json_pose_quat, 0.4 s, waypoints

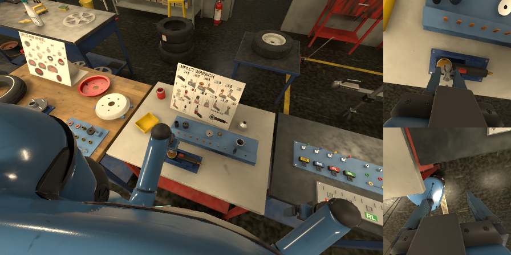R 291 -365 961, 0 0 -100, 0 -100 0, 94. L 405 253 957, 20 -1 -98, -1 -100 1, 32. Base. Camera 90 36 1708, 52 18 -83, 34 -94 1
{"right": {"position": [0.291, -0.365, 0.961], "rotation": [0.000, 1.000, 0.000, 0.001], "gripper": 0.094}, "left": {"position": [0.405, 0.253, 0.957], "rotation": [0.004, 0.995, -0.007, 0.099], "gripper": 0.032}, "base": [0.000, 0.000, 0.000]}

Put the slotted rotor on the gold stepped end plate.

{"right": {"position": [0.291, -0.366, 0.961], "rotation": [0.000, 1.000, 0.000, 0.000]}, "left": {"position": [0.403, 0.259, 0.944], "rotation": [0.001, 0.995, -0.007, 0.099], "gripper": 0.000}}
